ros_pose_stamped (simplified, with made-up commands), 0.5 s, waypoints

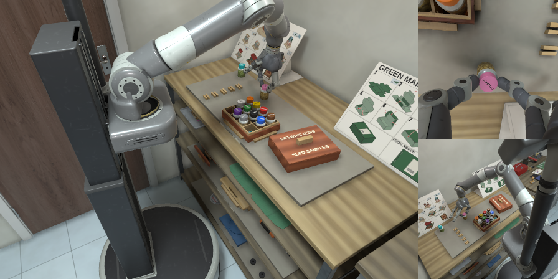R 631 278 934, -3 11 -99, -22 97 11, 29, tips 0 -27 176, 30 124 157, 0 25 178, -30 124 157. Base. Camera 81 -791 1633, 19 73 -65, 96 -27 -3
pose: {position: {x: 0.6312, y: 0.2778, z: 0.9344}, orientation: {x: 0.113, y: -0.992, z: -0.054, w: 0.006}}
gripper: {position: 0.0289}
thumb: {thumb_x: 0.0000, thumb_y: -0.0272, thumb_z: 0.1757}
index: {index_x: 0.0303, index_y: 0.1240, index_z: 0.1575}
middle: {middle_x: 0.0000, middle_y: 0.0250, middle_z: 0.1781}
ring: {ring_x: -0.0303, ring_y: 0.1242, ring_z: 0.1570}
base: {forward: 0.0000, left: 0.0000, turn_left: 0.000}

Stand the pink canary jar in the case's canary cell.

pose: {position: {x: 0.6314, y: 0.2774, z: 0.9632}, orientation: {x: 0.113, y: -0.992, z: -0.054, w: 0.007}}
gripper: {position: 0.0109}
thumb: {thumb_x: 0.0000, thumb_y: -0.0157, thumb_z: 0.1721}
index: {index_x: 0.0303, index_y: 0.1128, index_z: 0.1663}
middle: {middle_x: 0.0000, middle_y: 0.0080, middle_z: 0.1718}
ring: {ring_x: -0.0303, ring_y: 0.1129, ring_z: 0.1660}
